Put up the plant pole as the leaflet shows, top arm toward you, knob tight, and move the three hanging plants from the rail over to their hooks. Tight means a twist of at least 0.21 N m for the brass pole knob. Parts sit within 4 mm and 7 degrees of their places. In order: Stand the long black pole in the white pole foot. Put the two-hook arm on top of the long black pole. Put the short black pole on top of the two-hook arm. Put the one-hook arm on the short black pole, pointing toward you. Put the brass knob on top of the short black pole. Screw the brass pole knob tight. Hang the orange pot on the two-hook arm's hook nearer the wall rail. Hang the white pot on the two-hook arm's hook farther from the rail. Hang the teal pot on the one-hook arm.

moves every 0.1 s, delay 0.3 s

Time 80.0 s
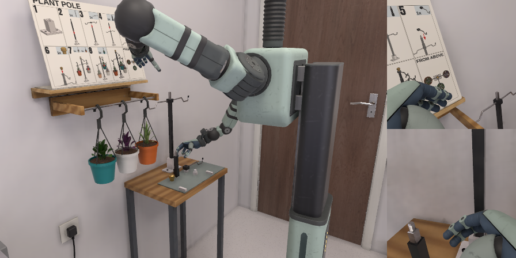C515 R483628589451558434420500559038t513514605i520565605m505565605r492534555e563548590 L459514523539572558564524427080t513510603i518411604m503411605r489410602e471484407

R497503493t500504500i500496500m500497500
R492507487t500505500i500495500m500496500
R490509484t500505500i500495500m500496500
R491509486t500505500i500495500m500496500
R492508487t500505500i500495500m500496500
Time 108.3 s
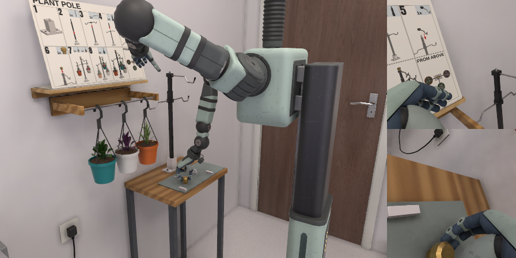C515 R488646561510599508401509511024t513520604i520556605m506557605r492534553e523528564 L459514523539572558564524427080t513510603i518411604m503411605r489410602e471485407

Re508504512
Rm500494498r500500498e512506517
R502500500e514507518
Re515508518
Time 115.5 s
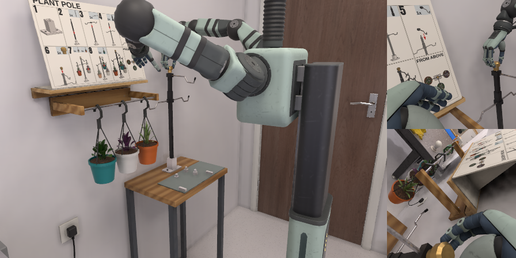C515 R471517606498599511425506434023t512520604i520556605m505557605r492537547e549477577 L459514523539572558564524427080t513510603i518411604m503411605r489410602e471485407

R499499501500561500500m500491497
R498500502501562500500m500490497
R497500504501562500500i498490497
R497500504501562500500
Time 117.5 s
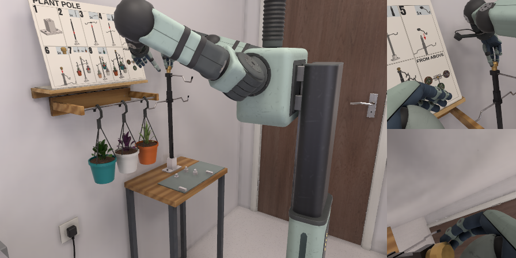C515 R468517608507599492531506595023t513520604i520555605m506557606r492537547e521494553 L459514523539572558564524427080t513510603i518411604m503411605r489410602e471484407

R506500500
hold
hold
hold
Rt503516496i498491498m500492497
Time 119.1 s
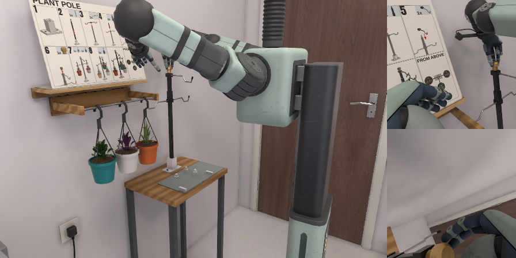C515 R469517608507599492531506595036t512514604i520562606m506563606r492535549e521494552 L459514523539571558564524427080t513510603i518411604m503411605r489410602e471484407

R504500499498477501500
R506500498498469501500i500499500
R506500498499465500500r500500501
R505500499499456500500e540449511
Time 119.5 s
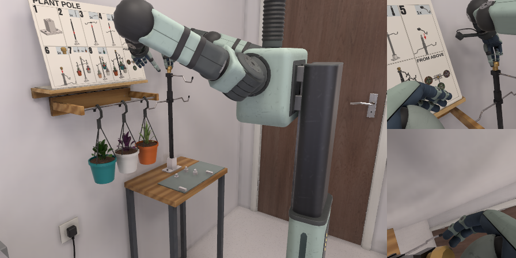C515 R469518609507599491516508598037t513515604i520564606m506564605r492534554e522487548 L459514523539572558564524427080t513510603i518411604m503411605r489410602e471485407

R502501499500446500500e550452521
R501500498500440501500
R501500499499439501500
R500500499499438501500
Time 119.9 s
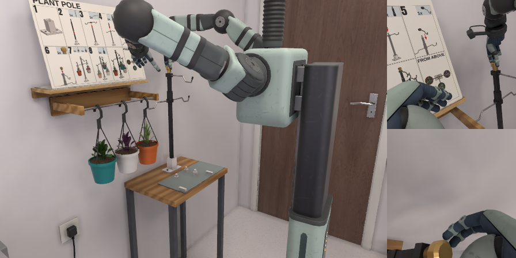C515 R470518608512599496456509589036t513515604i520563606m506564605r492534555e538466550 L459514523539571558564524427080t513510603i518411604m503411605r489410602e471485407

R500501499499438501500
R501501500499438500500
R503501501499440500500
R503501501499446500500
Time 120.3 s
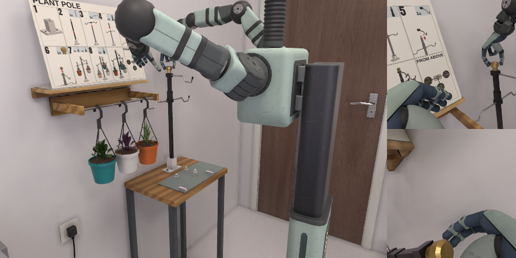C515 R469517607510599507403508523036t513515604i520563606m506564605r492534555e552463564 L459514523539572558564524427080t513510603i518411604m503411605r489410602e471485407

R504501501500454500500
R504502501500461499500e473546515
R504501500500475500500e478533507
Re488517502
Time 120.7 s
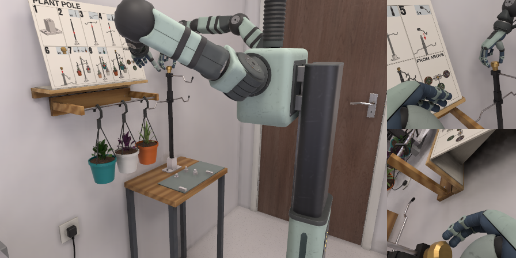C515 R469517608502599512414508449036t513515604i520563606m506564605r492534555e549476576 L459514523539572558564524427080t513510603i518411604m503411605r489410602e471485407

hold
hold
hold
R502501499
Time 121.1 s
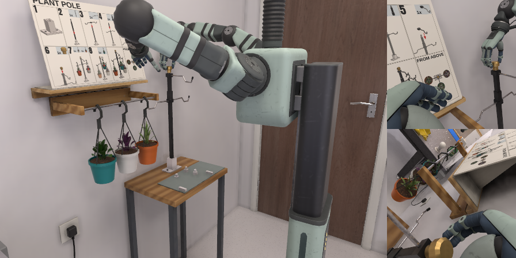C515 R469517608499599512428508431036t513515604i520563606m506564605r492534555e544483578 L459514523539572558564524427080t513510603i518411604m503411605r489410602e471485407

R502501498t500503500i500496499m500497500
R504500498t500507500i500494499m500493500
R505499498t500510500i500495500m500490500
Rt500504500i500496500m500495500
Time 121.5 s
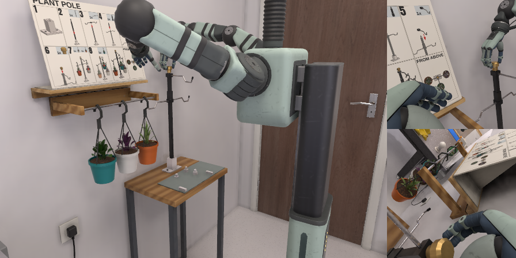C515 R469518608500599512428508431035t513515604i520563605m506564605r492534555e545483578 L459514523539572558564524427080t513510603i518411604m503411605r489410602e471485407

R503500498t500499500i499501500m499500500
Rt500506498i499498499m499498498r500500499
Rt501514497i499495499m500494498r500500498
Rt502518495i499492498m500492497
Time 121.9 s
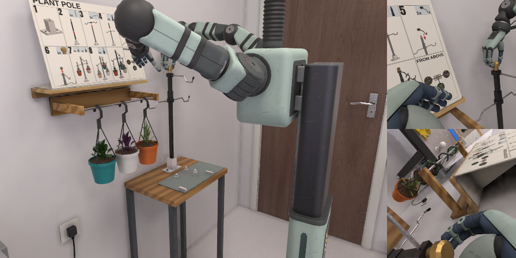C515 R470518608500599512428508432027t512519605i520559605m505558605r492534555e546482578 L459514523539572558564524427080t513510603i518411604m503411605r489410602e471485407

R501499498500511500500r500500497
R500499498500530499500t501517495i499490498m500491497
R501499499500546499500i499491498r500500498
R502499499501555500500r500500498e512461470
R501499500501560500500t503517495r500500498
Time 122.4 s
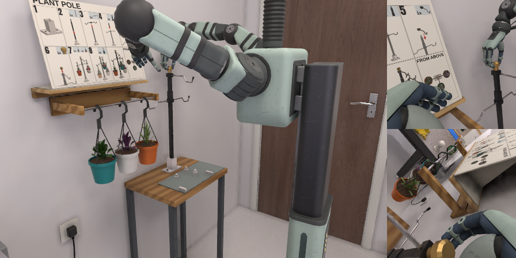C515 R470518608501599512421508440023t513522604i520558605m505558605r492534553e549476576 L459514523539572558564524427080t513510603i518411604m503411605r489410602e471485407

R499499501500562500500
R499499502501562500500r500500498
R500499502501562500500
R501499501501562500500
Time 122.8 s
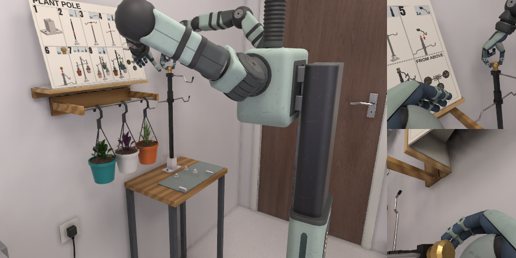C515 R470518607510599507401509514023t512522604i520558605m506558605r492534550e552462563 L459513523539572558564524427080t513510603i518411604m503411605r489410602e471485407

R502499501501561499500r500501499
R502499501501559499500
R501499499500553500500
R499499497500546501500e461560502
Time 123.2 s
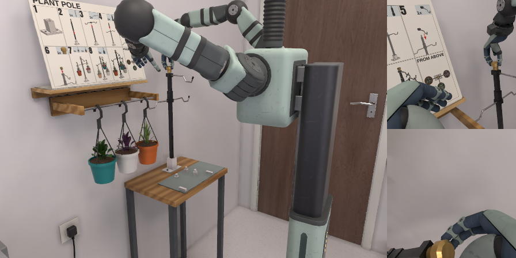C515 R470518608512599497448509585023t512522604i520558605m506557605r492534549e538466550 L459514523539572558564524427080t513510603i518411604m503411605r489410602e471485407

R500499496500539501500t503517495r500501499
R504500497501524499500
hold
hold
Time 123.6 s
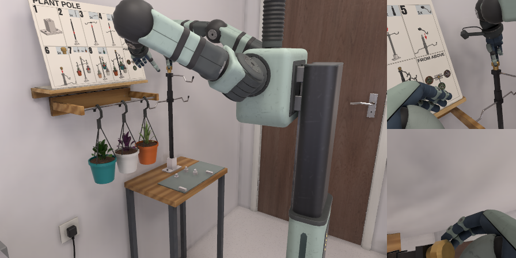C515 R469518609506599490518509598023t512522604i520558605m506557605r492535548e522488549 L458514523539571558564524427080t513510603i518411604m503411605r489410602e471484407

hold
hold
hold
hold
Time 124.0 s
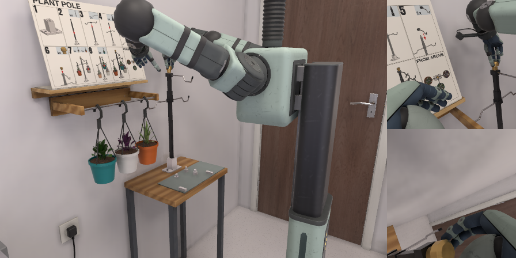C515 R469518608506599490531508595023t513522604i520558605m506557605r492536547e521491550 L459514523539572558564524427080t513510603i518411604m503411605r489410602e471484407

R504499499
hold
R503499499
hold
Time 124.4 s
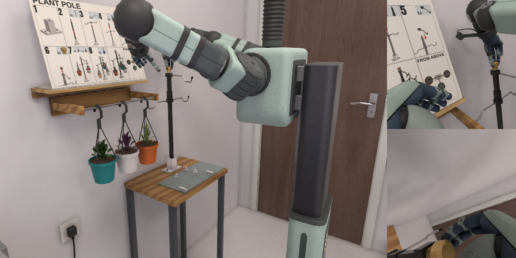C515 R469518608506599489531508595023t513522604i520558605m506557605r492536547e521491550 L459514523539572558564524427080t513510603i518411604m503411605r489410602e471484407

hold
Rt502513497i499493499m499493498
Rt501504499i500498499m500498499
Rt500499500i500501500m500501500
hold
Rt500499500i500501500m500501500
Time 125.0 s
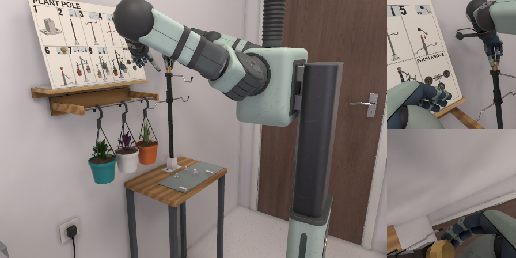C515 R469518608506599490531508595025t513520604i520558605m506558605r492536547e521491551 L459514523539572558564524427080t513510603i518411604m503411605r489410602e471484407

Ri500501500m500501500
Rt500497500i500503500m500503500
Rt500496500i500504500m500504500
Ri500503500r500500501
Rr500499504
R503500499499497500500
R503500500499484501500r500499505
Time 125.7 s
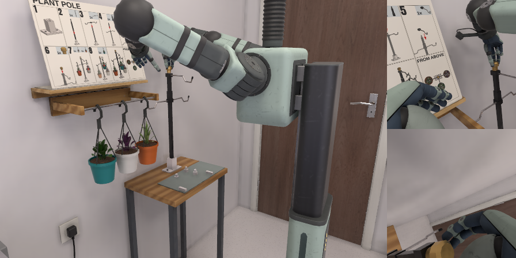C515 R469518608505599490531508595033t512517604i520562605m506562605r492536547e521491551 L459514523539571558564524427080t513510603i518411604m503411605r489410602e471484407

R503500501500470501500r500499505
R505500499501462500500
R505500499500453499500e540446506
R503499499500444500500
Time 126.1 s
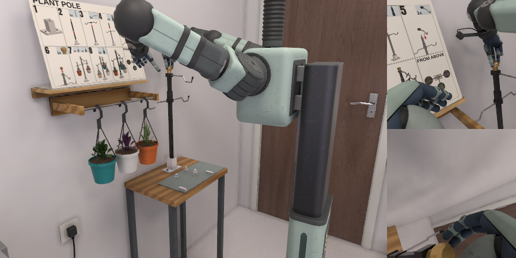C515 R469518608506599489517509598035t512515604i520563605m506563605r492534552e523484547 L459514523539572558564524427080t513510603i518411604m503411605r489410602e471484407

R501500498500439501500
R500500498499437501500
R500501499499438501500
R500500499499438501500
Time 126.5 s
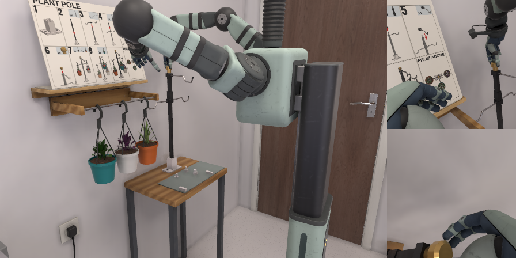C515 R470518608513599497449509586035t512515604i520563605m506563605r492534555e542463552 L459514523539571558564524427080t513510603i518411604m503411605r489410602e471484407

R501501499499438500500
R502501500499439500500
R503501501499445500500
R504501502500453500500
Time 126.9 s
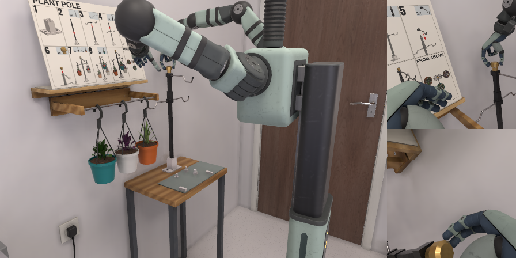C515 R469517607510599508401508515035t512515604i520563605m506563605r492534555e552464566 L459514523539572558564524427080t513510603i518411604m503411605r489410602e471485407

R504502501500459500500e474546517
R504502500500474500500
hold
R504499498500498500500
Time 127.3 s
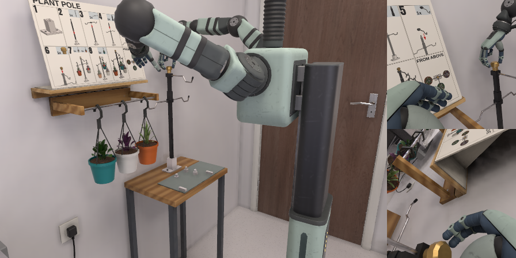C515 R469517608502599513418509444035t512515604i520563605m506563605r492534555e546480577 L459514523539572558564524427080t513510603i518411604m503411605r489410602e471484407

hold
hold
hold
hold
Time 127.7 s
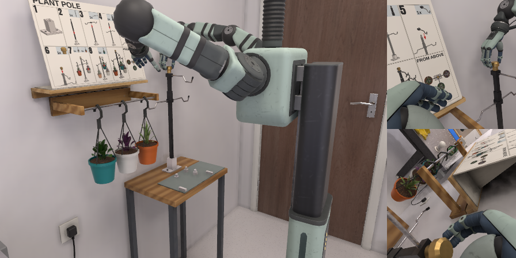C515 R469517608499599512428508431035t512515604i520563605m506563605r492534555e544483578 L459514523539572558564524427080t513510603i518411604m503411605r489410602e471484407

R500500498
R500500497
hold
hold
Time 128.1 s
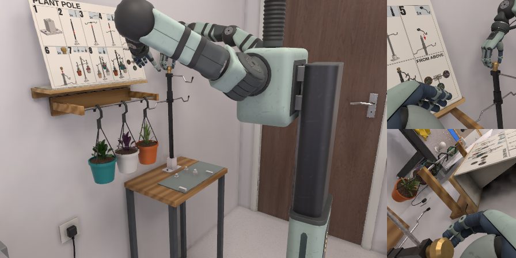C515 R469518608500599512428508431035t512515604i520563605m506563605r492534555e544484578 L459514523539572558564524427080t513510603i518411604m503411605r489410602e471484407

hold
R504500498t500501500i499499500m500498500
R505500498t500505500i499496500m500495500
Rt500508500i500492500
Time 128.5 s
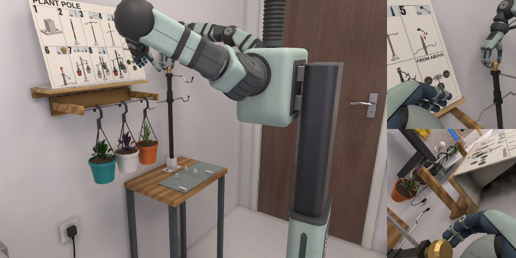C515 R469518608500599512428508431035t512515604i520563605m506563605r492534555e544484578 L459514523539572558564524427080t513510603i518411604m503411605r489410602e471484407

R503500498t500505500i500496500m500495500
Rt500504500i500495500m500495500
Rt500499500i500501500m500495500
Rt501507499i500497500m500498499
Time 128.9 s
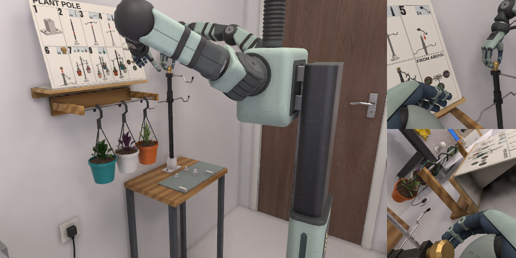C515 R469518607500599512428508431026t512520605i520558605m506558605r492534555e545482578 L459514523539572558564524427080t513510603i518411604m503411605r489410602e471484407

R502500499500503500500t501514496i499494498m499496497r500500498
R501500499501520499500t502519495i499492498m499495497
R500499499500538500500t501513497i499494498r500500497
R501499498500550500500t502514496i499492498m500493498
R502499499500557500500t503516496i499491498m500492498r500500498e508465469
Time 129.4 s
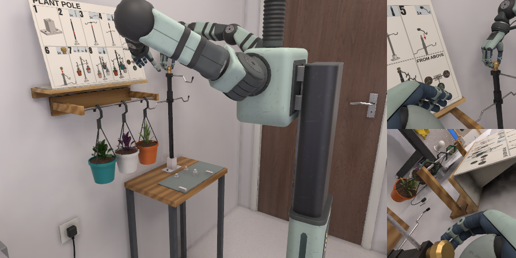C515 R469518608502599512421509440023t512521604i520558605m505558605r492534554e547479577 L459514523539572558564524427080t513510603i518411604m503411605r489410602e471484407

R501499501501561500500t503518495m500491498r500500498
R499499502501562500500i499490498m500491497r500500498
R499499501501561500500r500500498
R500499501501562500500r500500498
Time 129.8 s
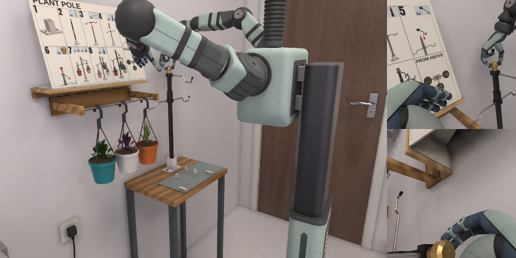C515 R469518607510599507401509513023t512521604i520557605m505557605r492534551e552464565 L459513523539572558564524427080t513510603i518411604m503411605r489410602e471485407

R501499501501562499500
R502500501500560499500
R501500500500556500500t503519494r500501499
R500499498500549501500
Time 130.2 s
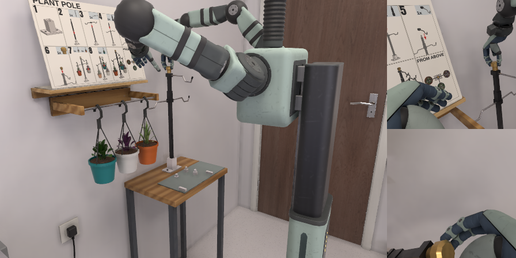C515 R469518608512599497447509584023t512521604i521557605m505557605r492534549e540465551 L459514523539572558564524427080t513510603i518411604m503411605r489410602e471485407

R499499496500543501500e469558508
R502499496500533500500
R505499497500518498500r499501499
hold
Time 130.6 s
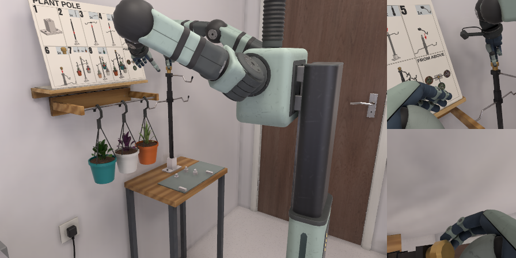C515 R468518608505599490516509598023t512521604i521557606m505557605r492535548e522486548 L458514523539571558564524427080t513510603i518411604m503411605r489410602e471485407

R505499498
hold
hold
hold
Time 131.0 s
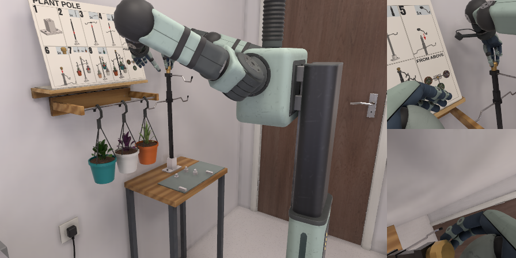C515 R468518608506599489531509595023t512521604i521557606m505557605r491536547e521492551 L459514523539572558564524427080t513510603i518411604m503411605r489410602e471485407

hold
Rt502512497i498494498m500494498
Rt501503500i500498500m500499500
Rt500499500i500501500m500501500
hold
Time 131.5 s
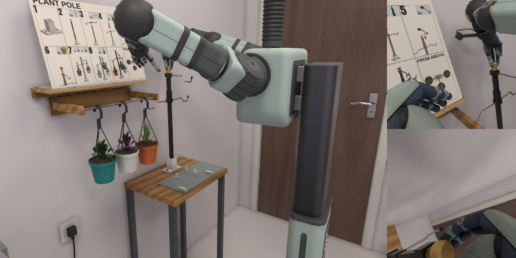C515 R468518608506599489531509595023t512521604i520557605m506557605r491536547e521492551 L459514523539572558564524427080t513510603i518411604m503411605r489410602e471485407

Ri500501500m500501500
Rt500500499i500501500m500501500
Rt500497500i500504500m500504500
Rt500494500i500506500m500506500r500499503
Rt500495500i499504499m500504499r500499504
Rt501498500m500502500r500499504
Ri499500500r501499505
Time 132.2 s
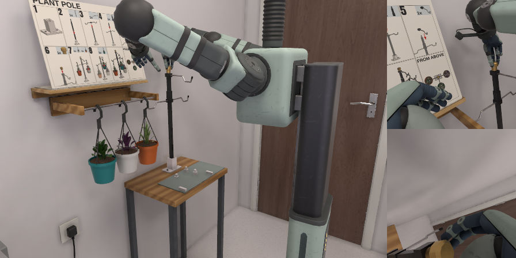C515 R468518608506599489531509595030t512518604i521561606m506561605r491536547e521492551 L459514523539571558564524427080t513510603i518411604m503411605r489410602e471485407

Rr501499504
R503501499500496501500r500500504
R503501500500482501500r500500502
R503500500500470501500
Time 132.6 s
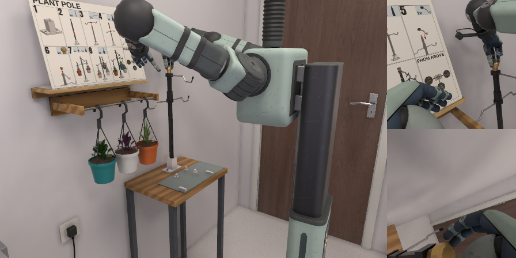C515 R468518608506599489531509595036t513515604i520564605m506564605r492534553e521492551 L459514523539571558564524427080t513510603i518411604m503411605r489410602e471485407

R504499499501463500500
R505499499501456499500
R504500499500449499500
R501500499500443501500
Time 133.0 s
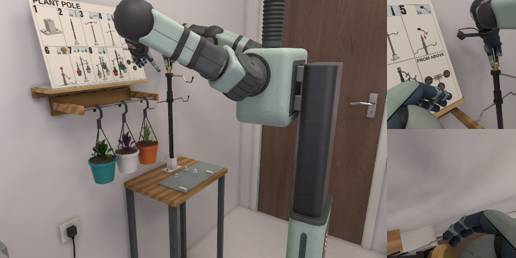C515 R468518608508599490503509600036t513515604i520564606m506564605r492534555e526479546 L459514523539571558564524427080t513510603i518411604m503411605r489410602e471485407

R500500499499440501500
R500500499499439501500
R501501499499438501500
R502500499499438501500
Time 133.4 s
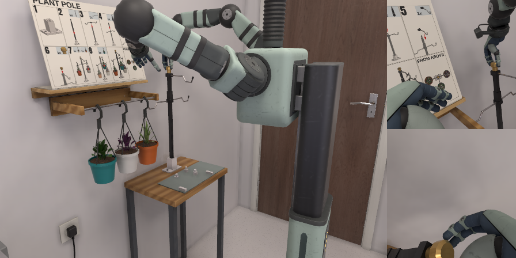C515 R469518608512599500434509575036t513515604i520564606m506564605r492534555e545463556 L459513523539571558564524427080t513510603i518411604m503411605r489410602e471485407

R502500500500439500500
R503501500500444500500
R503502501500452500500
R503502501500459499500
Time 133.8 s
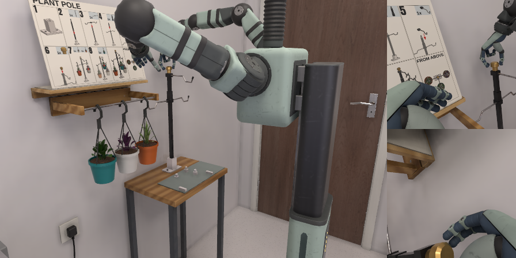C515 R469517607508599509400508497036t513515604i520564606m506564605r492534555e552467570 L459514523539572558564524427080t513510603i518411604m503411605r489410602e471485407

R504502500500471499500e474539510
R504501499499486499500e485522502
Re493509499
R503499497500500500500
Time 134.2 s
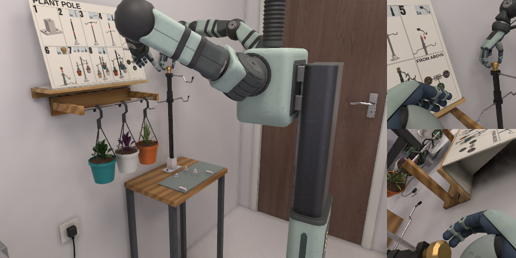C515 R468518608501599513423509436036t513515604i520564606m506564605r492534555e545483578 L459514523539572558564524427080t513510603i518411604m503411605r489410602e471485407

R503500498
Rt500501500i500498500m500498500
R503501499t500505500i500494500m500495500
R504501497t500508500m500494500
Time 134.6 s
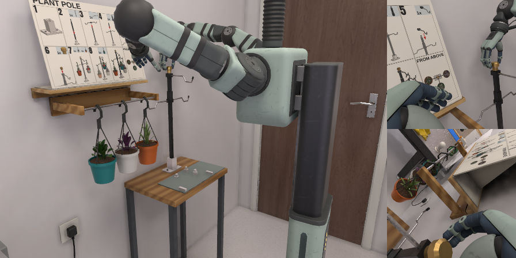C515 R469518608500599512428508431036t513515604i520564606m506564605r492534555e544484578 L459514523539572558564524427080t513510603i518411604m503411605r489410602e471485407

R505500497t500510500i500494500m500494500
Rt500501500i500494500m500494500
Rt500501499i500497499m500498499
Rt501508498i499494498m500496498r500500499
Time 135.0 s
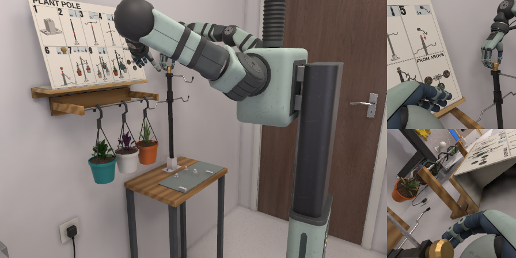C515 R469518607500599512428508432027t513519604i520559606m506559605r492534555e545482578 L459514523539572558564524427080t513510603i518411604m503411605r489410602e471485407

Rt502518495i499493497m499495497r500500497
R501499499500502500500t502521494i499491497m499493497
R501499498501518500500t502519495
R500498498501538500500i499490498r500500498
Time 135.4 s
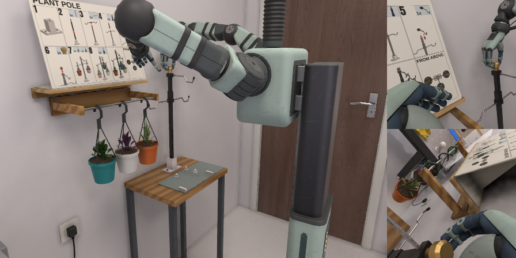C515 R470518607500599512427508432025t513519604i520557605m506556605r492534555e545482578 L459514523539572558564524427080t513510603i518411604m503411605r489410602e471485407

R502498499500551500500r500500498
R501499500500557500500r500500498e507466469
R500499501501561500500
R499499501501563500500i498489497r500500498
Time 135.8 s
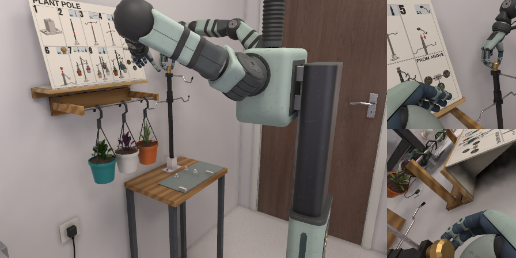C515 R469518607505599511409509461023t512522604i521558605m505556604r492534552e552470573 L459514523539572558564524427080t513510603i518411604m503411605r489410602e471485407

R499499501501562500500
R500499501501562500500
R502499501501561500500m500494498r500501498
R503499502501561499500
